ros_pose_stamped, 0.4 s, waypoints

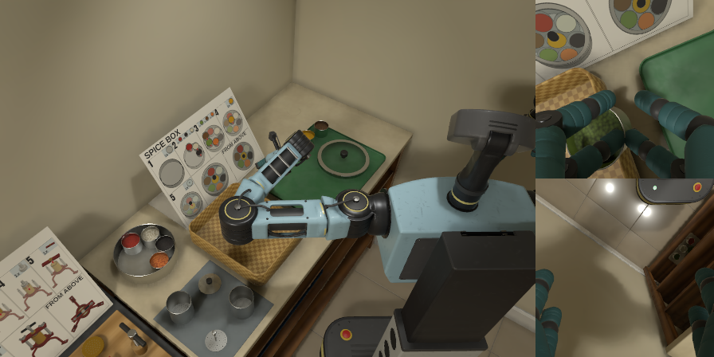R 333 -297 1079, 0 0 -100, 0 100 0, 112, tips 19 -66 131, 19 66 131, -19 66 131, -19 -66 131. L 391 441 967, 34 41 -85, 50 -84 -20, 14, tips 19 15 131, 19 -15 131, -19 -7 128, -19 7 129. Base. Camera -553 445 1986, 67 0 -74, -1 -100 0
right_pose: {position: {x: 0.3332, y: -0.2974, z: 1.0791}, orientation: {x: 0.000, y: -1.000, z: -0.001, w: 0.001}}
right_gripper: {position: 0.1117}
right_thumb: {thumb_x: 0.0186, thumb_y: -0.0659, thumb_z: 0.1311}
right_index: {index_x: 0.0186, index_y: 0.0657, index_z: 0.1312}
right_middle: {middle_x: -0.0186, middle_y: 0.0657, middle_z: 0.1312}
right_ring: {ring_x: -0.0186, ring_y: -0.0657, ring_z: 0.1312}
left_pose: {position: {x: 0.3911, y: 0.4412, z: 0.9674}, orientation: {x: -0.934, y: -0.229, z: -0.222, w: 0.163}}
left_gripper: {position: 0.0142}
left_thumb: {thumb_x: 0.0186, thumb_y: 0.0155, thumb_z: 0.1310}
left_index: {index_x: 0.0186, index_y: -0.0150, index_z: 0.1308}
left_middle: {middle_x: -0.0186, middle_y: -0.0066, middle_z: 0.1284}
left_ring: {ring_x: -0.0186, ring_y: 0.0067, ring_z: 0.1291}
base: {forward: 0.0000, left: 0.0000, turn_left: 0.000}

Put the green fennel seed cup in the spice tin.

right_pose: {position: {x: 0.3334, y: -0.2977, z: 1.0789}, orientation: {x: 0.000, y: -1.000, z: 0.000, w: 0.000}}
right_thumb: {thumb_x: 0.0186, thumb_y: -0.0658, thumb_z: 0.1312}
left_pose: {position: {x: 0.3344, y: 0.5377, z: 0.9678}, orientation: {x: -0.904, y: -0.326, z: -0.201, w: 0.190}}
left_gripper: {position: 0.0144}
left_thumb: {thumb_x: 0.0186, thumb_y: 0.0149, thumb_z: 0.1313}
left_index: {index_x: 0.0186, index_y: -0.0153, index_z: 0.1309}
left_middle: {middle_x: -0.0186, middle_y: 0.0054, middle_z: 0.1217}
left_ring: {ring_x: -0.0186, ring_y: -0.0051, ring_z: 0.1236}
base: {forward: -0.0001, left: 0.0000, turn_left: 0.000}
